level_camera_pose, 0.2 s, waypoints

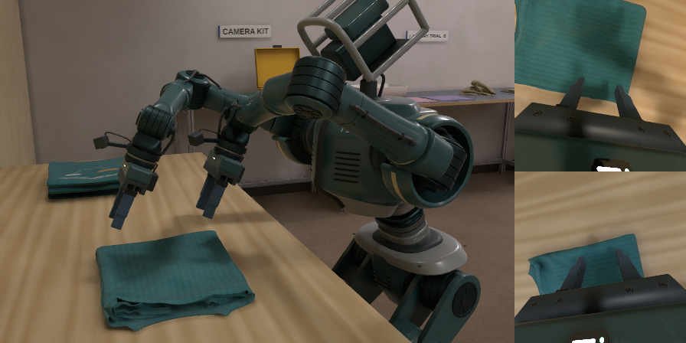R -290 353 1047, -40 90 -14, -31 1 95, 54. L -115 353 1107, -39 91 -14, -32 1 95, 55. Base. Camera 1269, 0 24 97, 100 1 0
R427588512460590486469501595054 L471588527461591486468501595055 B500500500

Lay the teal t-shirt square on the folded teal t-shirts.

R426591518460590486469501595054 L469591533460591486469501595052
